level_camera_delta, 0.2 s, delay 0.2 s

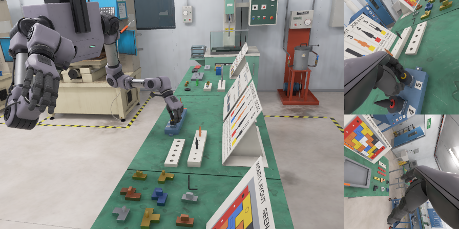R -348 223 647, -28 82 -50, 69 -19 -70, 96, tips 15 -12 123, 26 105 124, 5 106 125, -16 106 122, -40 102 103. L -26 603 1389, 1 100 0, -59 0 80, 14, tips 7 -35 121, 22 -68 125, 5 -60 122, -12 -43 55, -28 -40 51. Base. Camera 666, -2 38 93, 100 6 0

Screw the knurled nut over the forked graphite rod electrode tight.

R499500499500500500500 L495501499499485501507t505505501i500498500m500497501r500501501l500500500 B500500500
